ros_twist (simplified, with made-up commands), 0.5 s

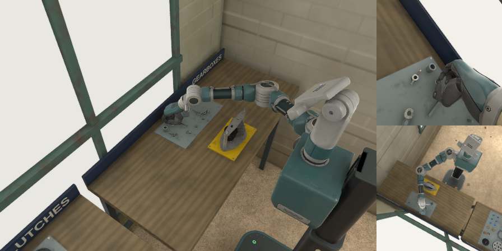R 702 -148 16, 0 0 -100, 91 42 0, 5, tips 18 32 106, 18 61 108, 6 44 65, -10 41 58, -21 40 53. Base. Camera 64 644 1091, 39 -56 -73, -82 -57 0

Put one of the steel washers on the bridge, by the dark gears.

twist: {linear: {x: -0.173, y: -0.010, z: 0.116}, angular: {x: 0.00, y: -0.01, z: 0.06}}
gripper: {position: 0.000}
thumb: {thumb_x: 0.000, thumb_y: 0.000, thumb_z: 0.000}
index: {index_x: 0.000, index_y: 0.000, index_z: 0.000}
middle: {middle_x: 0.000, middle_y: 0.000, middle_z: 0.000}
ring: {ring_x: 0.000, ring_y: 0.000, ring_z: 0.000}
little: {little_x: 0.000, little_y: 0.000, little_z: 0.000}
cmd_vel: {linear: {x: 0.000, y: 0.000}, angular: {z: 0.000}}
